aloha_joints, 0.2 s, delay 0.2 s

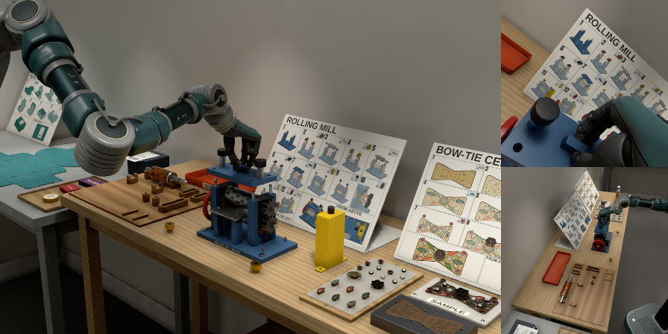R joints -45 35 54 113 43 -58 18, 268 -582 192, 6 -5 -100, 78 -62 8, 7, tips 15 36 124, 24 58 125, 6 58 126, -10 43 56, -22 42 50. Torso joints 892. Base. Camera -1206 -813 648, 95 13 -29, 14 -99 0
[-0.788, 0.616, 0.942, 1.968, 0.749, -1.017, 0.313, 0.07, 0.015, 0.036, 0.124, 0.024, 0.058, 0.125, 0.006, 0.058, 0.126, -0.010, 0.043, 0.056, -0.022, 0.042, 0.050, 0.892, 0.000, 0.000, 0.000]

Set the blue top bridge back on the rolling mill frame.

[-0.788, 0.616, 0.941, 1.952, 0.754, -1.005, 0.301, 0.00, 0.025, 0.088, 0.084, 0.017, 0.027, 0.108, 0.004, 0.028, 0.106, -0.010, 0.043, 0.056, -0.021, 0.041, 0.051, 0.892, 0.000, 0.000, 0.000]
